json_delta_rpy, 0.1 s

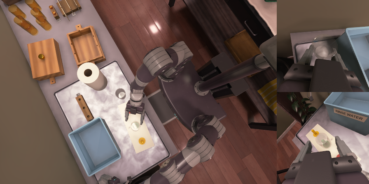R 386 -39 168, 46 63 -62, 72 -68 -16, 82. L 725 187 108, 61 -40 -68, -41 -90 16, 61. Base. Camera 358 -48 1123, -8 -13 -99, -86 51 1

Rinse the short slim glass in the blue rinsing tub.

{"right": {"position": {"x": 5.5, "y": -0.6, "z": 2.3}, "rotation": {"roll": 1.1, "pitch": 1.0, "yaw": -0.7}}, "left": {"position": {"x": 11.5, "y": -1.1, "z": 19.8}, "rotation": {"roll": -1.3, "pitch": 1.8, "yaw": 3.1}, "grip": 0.54}}
